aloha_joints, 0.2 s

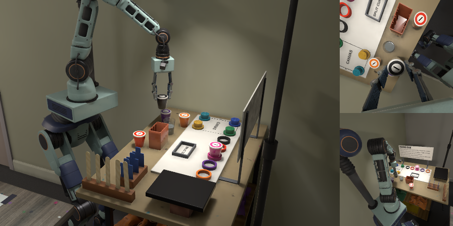R joints -39 9 0 120 0 51 73, 327 242 179, 0 0 -100, -55 -84 0, 54. Torso joints 328. Base. Camera 1317 -922 775, -57 71 -41, 77 64 2
[-0.678, 0.157, 0.006, 2.097, -0.004, 0.887, 1.266, 0.39, 0.328, 0.000, 0.000, 0.000]

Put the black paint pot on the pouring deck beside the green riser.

[-0.652, 0.189, -0.004, 1.945, -0.002, 1.012, 1.228, 0.34, 0.328, 0.000, 0.000, 0.000]
